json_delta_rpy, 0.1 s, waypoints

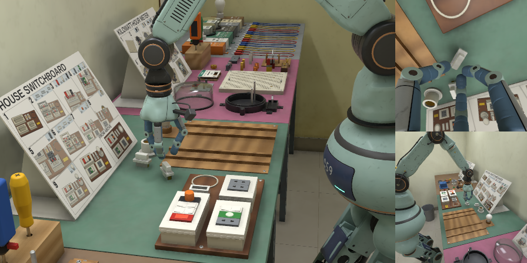R 460 -135 68, 0 0 -100, 98 20 0, 16, tips 0 -28 147, 9 5 146, -8 5 147. Base. Camera 613 1020 611, -19 -90 -39, -98 22 -3

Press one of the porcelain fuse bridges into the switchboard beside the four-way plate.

{"arm": {"position": {"x": 0.9, "y": 0.1, "z": -9.1}, "rotation": {"roll": -0.3, "pitch": -0.1, "yaw": -0.2}, "thumb": {"thumb_x": 0.0, "thumb_y": -0.1, "thumb_z": 0.0}, "index": {"index_x": 0.1, "index_y": 0.0, "index_z": 0.0}, "middle": {"middle_x": 0.0, "middle_y": 0.1, "middle_z": 0.0}}, "base": {"forward": 0.0, "left": 0.1, "turn_left": 0.0}}
